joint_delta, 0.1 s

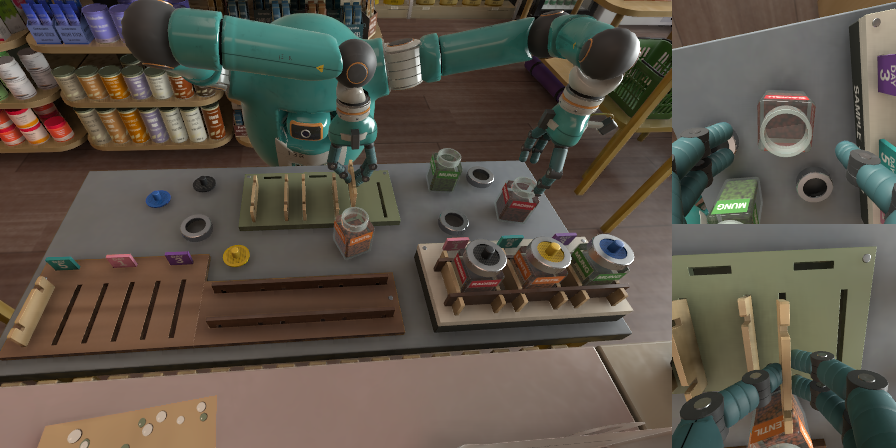R joints 144 37 -88 101 120 -77 2, 379 72 90, 5 5 -100, 2 100 5, 0, tips 0 -7 145, 12 10 146, -12 9 146. L joints 128 104 -86 99 -70 104 9, 426 438 128, 1 -1 -100, 97 -26 1, 82, tips 0 50 145, 12 -49 147, -12 -49 147. Torso joints 418. Base. Camera 916 -33 595, -63 9 -77, 10 99 4

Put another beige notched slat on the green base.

R493489481515484532514500t500528482i500477488m500476487 L501500501500500500500501t500500500i500500500m500500500 B500500500
